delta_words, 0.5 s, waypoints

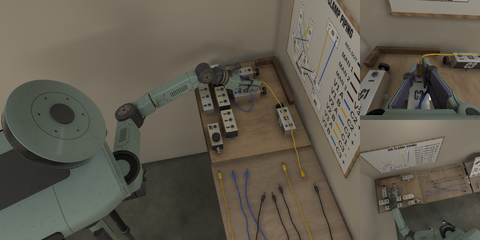R 183 1223 1090, 87 48 12, 15 -3 -99, 11. Base. Camera 1326, -10 80 60, 99 12 0

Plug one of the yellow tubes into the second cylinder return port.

R down 18 tipleft 1 close 11 B500500500
